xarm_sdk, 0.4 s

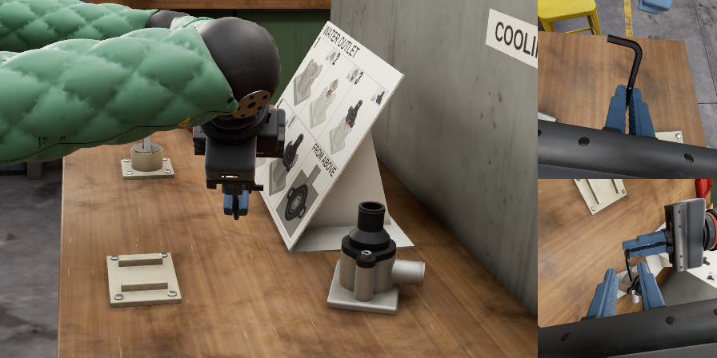R 573 -507 221, 19 68 -71, 18 68 71, 26. L 593 -435 154, -19 -68 -70, -96 26 0, 6. Base. Camera 367 -1386 543, 25 90 -34, 97 -26 4
right.set_servo_cartesian([572.8, -506.5, 220.9, 135.1, 0.2, 164.8])
right.set_gripper_position(199)
left.set_servo_cartesian([592.6, -435.3, 154.0, -179.9, -45.2, -105.4])
left.set_gripper_position(46)
base.move(0.0, 0.0, 0.0)

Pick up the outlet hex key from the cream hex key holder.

right.set_servo_cartesian([576.9, -491.2, 205.0, 135.6, 0.0, 164.3])
left.set_servo_cartesian([592.4, -435.2, 154.3, -179.9, -45.2, -105.4])
left.set_gripper_position(0)
